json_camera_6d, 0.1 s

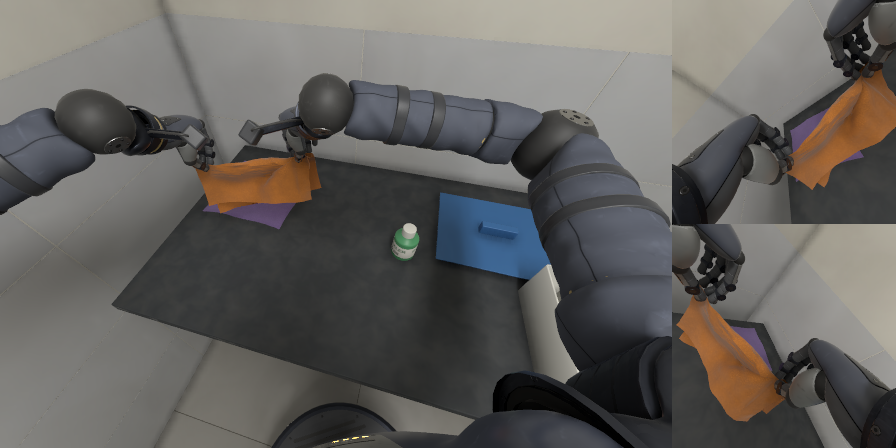R -80 -143 569, -4 46 88, -43 -81 40, 0, tips 16 41 123, 21 56 125, 4 57 125, -13 52 122, -27 55 109. L -263 -121 550, -3 46 89, -13 88 -46, 0, tips 16 -41 123, 21 -56 124, 5 -56 124, -12 -53 122, -27 -54 109. Base. Head -15 50. Camera 605, 0 -64 -77
{"right": {"position": [-0.080, -0.143, 0.569], "rotation": [-0.902, 0.364, -0.234, -0.431, -0.808, 0.403], "gripper": 0.000, "thumb": [0.016, 0.041, 0.123], "index": [0.021, 0.056, 0.125], "middle": [0.004, 0.057, 0.125], "ring": [-0.013, 0.052, 0.122], "little": [-0.027, 0.055, 0.109]}, "left": {"position": [-0.263, -0.121, 0.550], "rotation": [0.991, 0.131, -0.035, -0.132, 0.877, -0.461], "gripper": 0.000, "thumb": [0.016, -0.041, 0.123], "index": [0.021, -0.056, 0.124], "middle": [0.005, -0.056, 0.124], "ring": [-0.012, -0.053, 0.122], "little": [-0.027, -0.054, 0.109]}, "base": [0.000, 0.000, 0.000], "head": [-0.264, 0.873]}

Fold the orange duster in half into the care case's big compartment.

{"right": {"position": [-0.063, -0.155, 0.574], "rotation": [-0.882, 0.396, -0.256, -0.468, -0.796, 0.383], "gripper": 0.000, "thumb": [0.017, 0.048, 0.120], "index": [0.020, 0.050, 0.123], "middle": [0.004, 0.055, 0.124], "ring": [-0.013, 0.052, 0.122], "little": [-0.027, 0.054, 0.109]}, "left": {"position": [-0.244, -0.128, 0.550], "rotation": [0.994, 0.110, -0.006, -0.100, 0.880, -0.465], "gripper": 0.000, "thumb": [0.016, -0.048, 0.120], "index": [0.020, -0.052, 0.123], "middle": [0.005, -0.055, 0.124], "ring": [-0.012, -0.053, 0.122], "little": [-0.027, -0.054, 0.109]}, "base": [0.000, 0.000, 0.000], "head": [-0.264, 0.873]}
